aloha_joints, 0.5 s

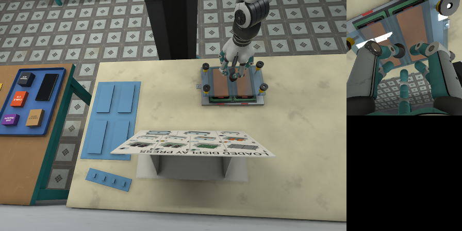R joints -33 33 112 0 35 -163, 468 270 118, 0 0 -100, -96 -29 1, 44, tips 0 -30 147, 29 -9 147, 18 24 146, -18 24 146, -29 -10 147. Torso joints 780. Base. Camera 930 109 739, -39 -10 -92, -3 99 -10
[-0.584, 0.579, 1.956, 0.001, 0.610, -2.847, 0.28, 0.000, -0.030, 0.147, 0.029, -0.009, 0.147, 0.018, 0.024, 0.146, -0.018, 0.024, 0.146, -0.029, -0.010, 0.147, 0.780, 0.000, 0.000, 0.000]

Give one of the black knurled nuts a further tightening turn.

[-0.672, 0.772, 1.621, 0.009, 0.743, -2.872, 0.28, 0.000, -0.030, 0.147, 0.028, -0.009, 0.146, 0.018, 0.024, 0.146, -0.018, 0.024, 0.146, -0.029, -0.010, 0.146, 0.780, 0.000, 0.000, 0.000]
